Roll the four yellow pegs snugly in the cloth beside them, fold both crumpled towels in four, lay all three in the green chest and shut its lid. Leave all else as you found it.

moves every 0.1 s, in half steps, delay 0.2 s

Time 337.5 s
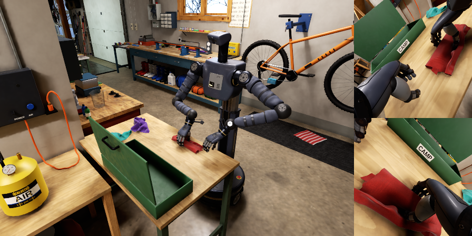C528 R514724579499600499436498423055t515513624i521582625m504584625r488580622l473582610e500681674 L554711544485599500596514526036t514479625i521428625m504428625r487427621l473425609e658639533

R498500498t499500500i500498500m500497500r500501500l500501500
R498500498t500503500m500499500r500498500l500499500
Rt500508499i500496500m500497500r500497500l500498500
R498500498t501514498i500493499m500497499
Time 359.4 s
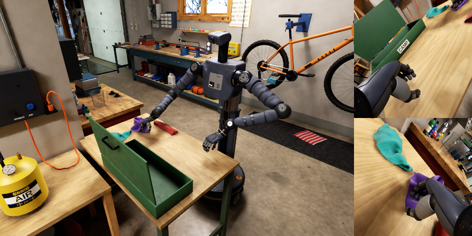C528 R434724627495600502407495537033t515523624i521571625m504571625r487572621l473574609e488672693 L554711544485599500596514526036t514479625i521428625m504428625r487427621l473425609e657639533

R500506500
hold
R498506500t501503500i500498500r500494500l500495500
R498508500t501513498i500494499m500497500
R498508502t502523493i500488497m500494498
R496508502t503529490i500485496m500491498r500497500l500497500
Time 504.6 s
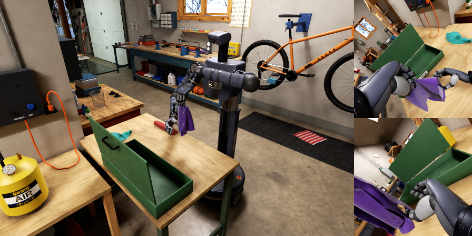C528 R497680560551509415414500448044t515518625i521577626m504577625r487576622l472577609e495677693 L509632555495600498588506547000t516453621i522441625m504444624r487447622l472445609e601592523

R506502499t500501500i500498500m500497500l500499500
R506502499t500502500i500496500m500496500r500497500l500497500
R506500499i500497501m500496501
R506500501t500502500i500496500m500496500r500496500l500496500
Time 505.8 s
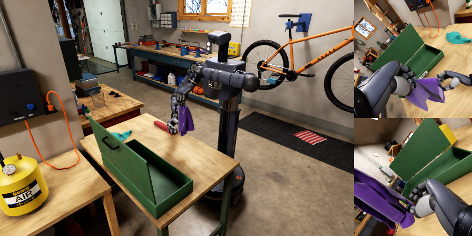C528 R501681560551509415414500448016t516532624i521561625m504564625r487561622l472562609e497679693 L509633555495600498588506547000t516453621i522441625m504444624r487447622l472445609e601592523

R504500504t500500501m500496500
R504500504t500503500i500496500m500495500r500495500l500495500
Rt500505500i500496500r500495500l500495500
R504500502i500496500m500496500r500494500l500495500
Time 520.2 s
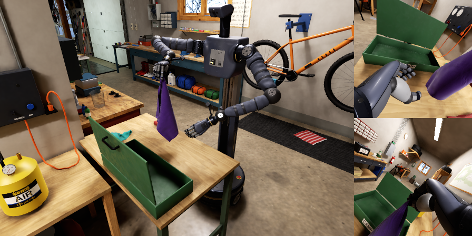C528 R477596572484582445465443426000t515542625i522551626m504550625r487547622l472549609e462558691 L520673544438556555560489579047t515484625i521422625m504422625r487422622l472420609e639615535

hold
hold
hold
hold
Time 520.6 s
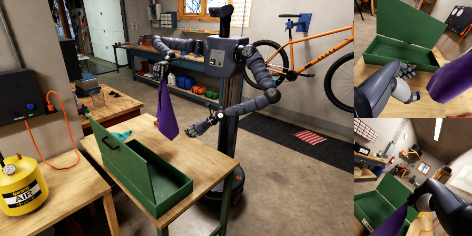C528 R477596572484582445465443426000t515542625i522551626m504550625r487547622l472549609e462558691 L520673544438556555560489579047t515484625i521422625m504422625r487422622l472420609e639615535

hold
hold
hold
hold
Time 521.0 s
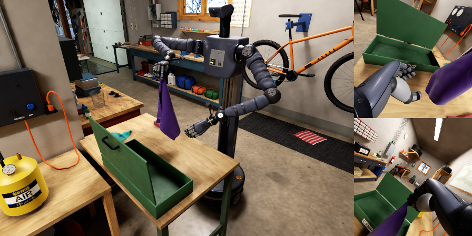C528 R477596572484582445465443426000t515542625i522551626m504550625r487547622l472549609e462558691 L520673544438556555560489579047t515484625i521422625m504422625r487422622l472420609e639615535

hold
hold
hold
hold
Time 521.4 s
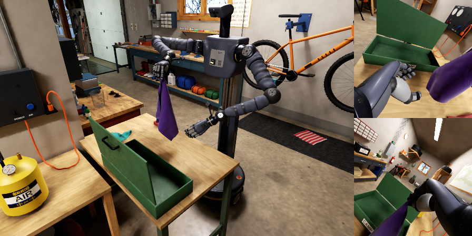C528 R477596572484582445465443426000t515542625i522551626m504550625r487547622l472549609e462558691 L520673544438556555560489579047t515484625i521422625m504422625r487422622l472420609e639615535

hold
hold
hold
hold
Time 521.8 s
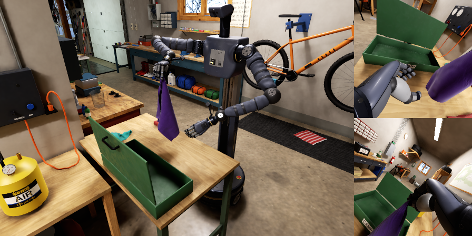C528 R477596572484582445465443426000t515542625i522551626m504550625r487547622l472549609e462558691 L520673544438556555560489579047t515484625i521422625m504422625r487422622l472420609e639615535

hold
hold
hold
hold
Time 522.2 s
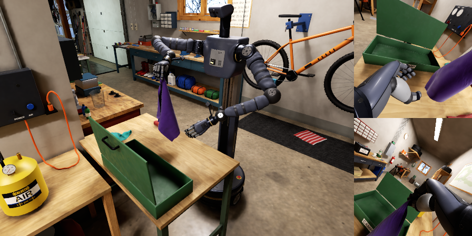C528 R477596572484582445465443426000t515542625i522551626m504550625r487547622l472549609e462558691 L520673544438556555560489579047t515484625i521422625m504422625r487422622l472420609e639615535

hold
hold
hold
hold
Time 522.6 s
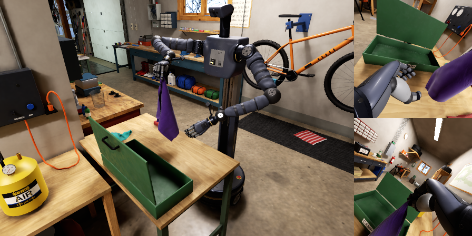C528 R477596572484582445465443426000t515542625i522551626m504550625r487547622l472549609e462558691 L520673544438556555560489579047t515484625i521422625m504422625r487422622l472420609e639615535

hold
hold
hold
hold
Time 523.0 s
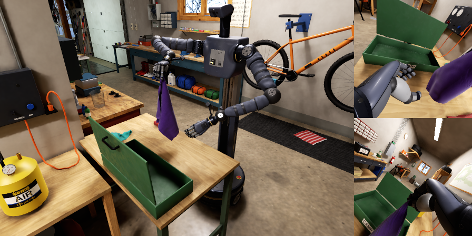C528 R477596572484582445465443426000t515542625i522551626m504550625r487547622l472549609e462558691 L520673544438556555560489579047t515484625i521422625m504422625r487422622l472420609e639615535

hold
hold
hold
hold
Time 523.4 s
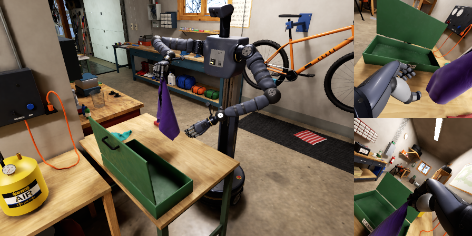C528 R477596572484582445465443426000t515542625i522551626m504550625r487547622l472549609e462558691 L520673544438556555560489579047t515484625i521422625m504422625r487422622l472420609e639615535

hold
hold
hold
hold
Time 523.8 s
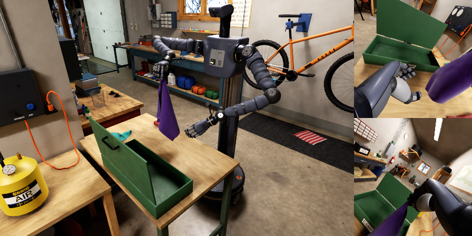C528 R477596572484582445465443426000t515542625i522551626m504550625r487547622l472549609e462558691 L520673544438556555560489579047t515484625i521422625m504422625r487422622l472420609e639615535

hold
hold
hold
hold
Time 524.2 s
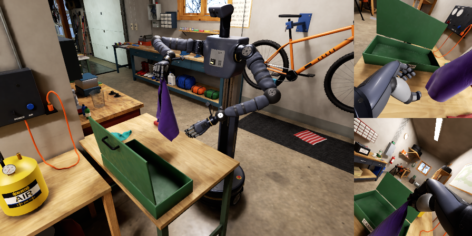C528 R477596572484582445465443426000t515542625i522551626m504550625r487547622l472549609e462558691 L520673544438556555560489579047t515484625i521422625m504422625r487422622l472420609e639615535

R500498500500502500500 L500498502500498500500
R502496500502506498500 L502498504500496500500
R502492500502510496500 L503496508500494500500e509508509
R502488498503514494500 L503494510498494500500l500499500
R502484496503518492500 L506494513498492500500
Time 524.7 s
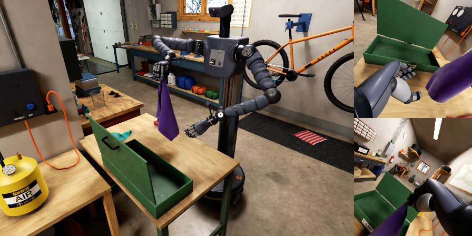C528 R477596572483582446462444427000t515542625i522551626m504550625r487547622l472549609e462557689 L520673544437556554559489580047t515484625i521422625m504422625r487422622l472420609e640616536

R502482496505520491500 L506492513498490500500t500501500i500499500m500499500r500499500
R502484496505522491500 L506492513498490500500
R504486496505522491500 L506494513498492500500
R502486496505522489500 L506494513498492500500
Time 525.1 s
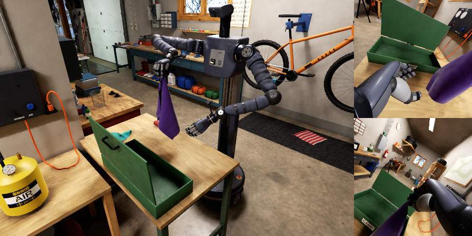C528 R477593571481585451449449431000t515542625i523551626m504550625r487547622l472549609e463554683 L521671547433556549554491584048t515485625i521422625m504422625r487421622l472419609e643620541

R502484496503520490500 L505494511498490500500t500501500i500499500r500499500l500499500
R502486496503520492500e509476469 L506492513498490502500
R502486496505522491500 L506492513500490502500m500499500
R502486496505522491500 L506494513500490500500
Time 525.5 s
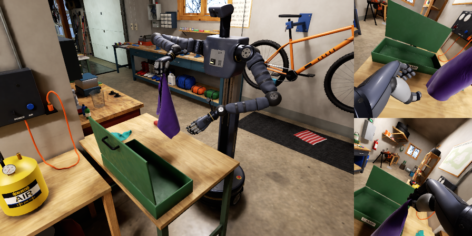C528 R477590571481588456435455439000t515542625i523551626m504550625r487547622l472549609e464550677 L522670549430557543548492588049t515485625i521421625m504421625r487421622l472418609e646624546

R502486496505520491500 L506492513498490500500
R502488496505520491500 L504494514498492500500
R500488496505522491500 L504494514498492500500t500501500i500499500r500499500l500499500
R502488496505522489500 L506494513498490500500
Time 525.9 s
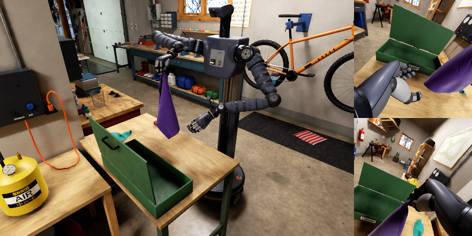C528 R478587570480591463423462449000t515542625i523551626m504550625r487547622l472549609e466546670 L523668552427557538541493591050t515486625i521421625m504420625r487420621l472418609e647628550

R502488496503520490500 L506492513498490500500m500499500
R502488496501520490500 L506492513498490500500
R502490496499520490500 L506492513498490500500t500501500r500499500
R502492496497520490500e508490481 L506494513498490500500
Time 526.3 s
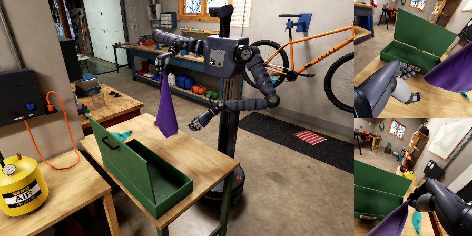C528 R478585569482593468412470462000t516542625i523551626m504550625r487547622l472549609e468544664 L524667555424557531534495594052t515486625i521420625m504420625r487419621l472417610e648631555

R500490498495520489500e508490483 L504494514498492500500i500499500l500499500
R500490498497522488500 L504494514498492502500
R500490496497522488500 L506494513498490502500m500499500
R502492496497520490500 L506494513500490500500
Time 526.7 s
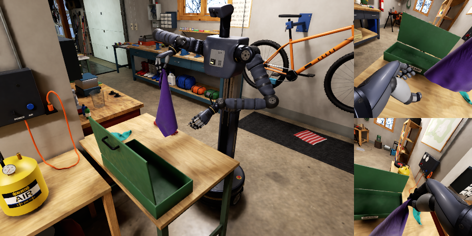C528 R478583568485594469405477478000t516542625i523551626m504550625r487547622l472549609e469542660 L525665557422557525527496596053t515487625i521419625m504419625r487419621l472416609e649634560

R502492498497520490500 L506492513500490500500t500501500i500499500r500499500
R502492498497520490500 L504492514498490500500
R502492496497520488500 L504494514498490500500l500499500
R502492496497520488500 L506494513498492500500e498510516
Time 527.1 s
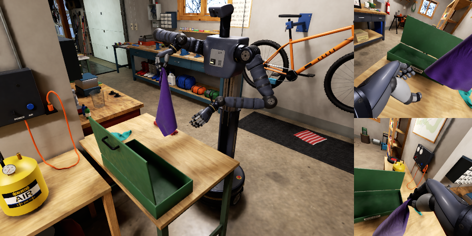C528 R478581568487594468402484493000t516542625i523552626m504550625r487547622l472549609e471542656 L526664560420557518520497598054t515488625i521419625m504419625r487418621l472416609e649637566

R502492498497520488500 L506492513498492500500t500501500m500499500
R502492498497520488500 L506494513498490500500
R502494496497520490500e510492485 L506494513498490500500i500499500r500499500
R502494496497520490500e513480489 L504492514498490500500
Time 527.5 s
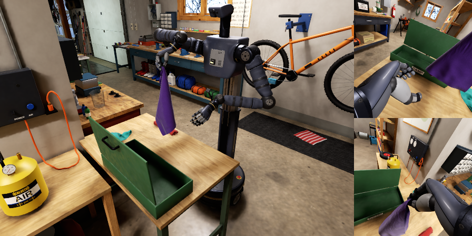C528 R479579567491594468401492506000t516542625i523552626m504550625r487547622l472549609e472542652 L527662562419558513514498599055t515488625i521418625m504418625r487418621l472415609e649640570

R502492498497520488500e515476490 L504492514500492500500
R502494498497518490500e513482491 L505494511498492500500
R502496498497516492500e511484493 L505494510498492500500t500501500m500499500
R500496498497512492500 L503496508500494500500
